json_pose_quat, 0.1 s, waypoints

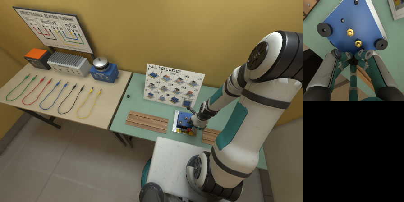R 367 -13 89, 0 0 -100, 0 -100 0, 19, tips 0 -17 145, 17 -5 145, 10 14 145, -11 14 145, -18 -6 145. Base. Camera 8 204 909, 50 13 -86, 25 -97 0
{"arm": {"position": [0.367, -0.013, 0.089], "rotation": [0.000, -1.000, 0.000, -0.001], "gripper": 0.019, "thumb": [0.000, -0.017, 0.145], "index": [0.017, -0.005, 0.145], "middle": [0.010, 0.014, 0.145], "ring": [-0.011, 0.014, 0.145], "little": [-0.018, -0.006, 0.145]}, "base": [0.000, 0.000, 0.000]}

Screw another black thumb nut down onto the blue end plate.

{"arm": {"position": [0.366, -0.013, 0.090], "rotation": [0.001, -0.909, 0.416, 0.000], "gripper": 0.005, "thumb": [0.000, -0.003, 0.136], "index": [-0.005, 0.001, 0.131], "middle": [-0.003, -0.003, 0.131], "ring": [0.002, -0.003, 0.132], "little": [0.003, -0.002, 0.132]}}
